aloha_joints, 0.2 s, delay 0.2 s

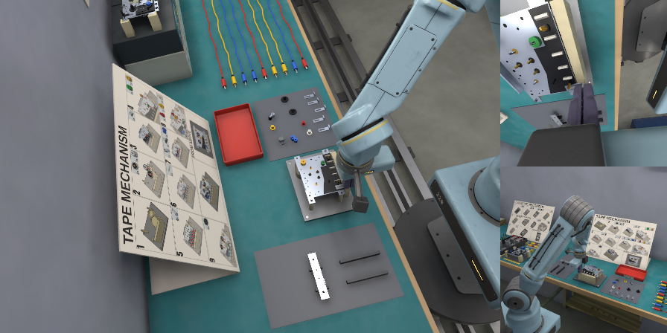R joints -117 -32 -113 129 -58 54 108, 422 -72 68, 0 0 -100, -100 -2 0, 1. Torso joints 379. Camera 622 276 791, 0 -52 -85, -97 19 -12
[-2.047, -0.565, -1.978, 2.248, -1.006, 0.937, 1.892, 0.01, 0.379]

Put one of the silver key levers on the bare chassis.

[-2.051, -0.567, -1.981, 2.248, -1.008, 0.936, 1.895, 0.20, 0.379]
